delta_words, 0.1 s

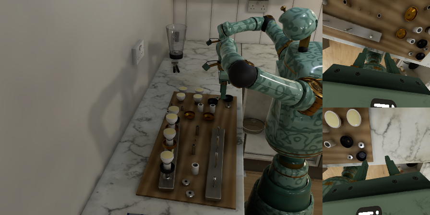R 339 727 1699, 1 100 0, 3 0 100, 50. L 265 674 1269, 1 100 1, 12 -1 99, 50. Base. Camera 1821, -1 51 86, 100 1 0

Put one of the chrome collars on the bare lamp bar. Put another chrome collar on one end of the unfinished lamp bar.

R left 15 down 33 near 36 ccw 4 tipleft 1 L left 21 down 10 near 49 ccw 2
